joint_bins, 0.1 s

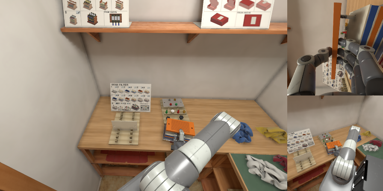R joints 89 82 4 129 84 139 -77, 276 -424 1005, 67 -74 -5, -4 3 -100, 8, tips 0 -18 176, 30 14 177, 0 14 178, -30 14 177. Torso joints 975. Base. Head -35 41. Camera 9 108 1853, 62 -43 -66, -57 -82 0

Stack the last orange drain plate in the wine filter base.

128 129 128 128 127 128 127 0 128 128 128 128 128 128 128 128 128 128 128 128 128 128 128 128 128 128
